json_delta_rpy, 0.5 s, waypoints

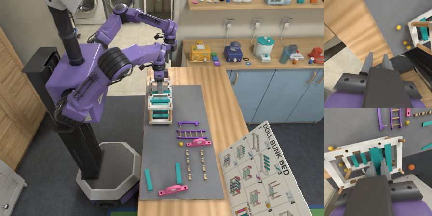R 425 21 195, 5 -23 -97, 0 -97 23, 19. L 480 321 190, 0 -1 -100, -66 -75 1, 30. Base. Camera 434 -801 926, 0 69 -72, 100 -1 -1

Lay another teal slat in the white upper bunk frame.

{"right": {"position": {"x": -2.4, "y": 3.7, "z": -10.0}, "rotation": {"roll": 0.3, "pitch": 0.1, "yaw": -0.5}, "grip": 0.00}, "left": {"position": {"x": 0.0, "y": -0.5, "z": -0.1}, "rotation": {"roll": -0.1, "pitch": -0.1, "yaw": -0.5}}, "base": {"forward": 1.0, "left": 0.0, "turn_left": -0.1}}
